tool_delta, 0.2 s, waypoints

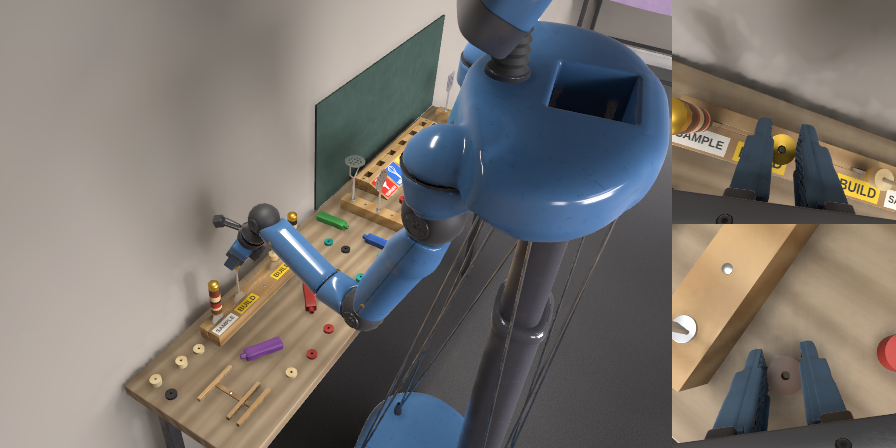R 287 1277 1599, -49 87 -10, -19 0 98, 28. L -237 1108 1172, -42 86 27, 40 -9 91, 21. Base. Camera 1296, 2 64 77, 100 -3 0

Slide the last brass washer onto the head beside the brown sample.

R500500500499500500473 L496498507500499499479 B500500500
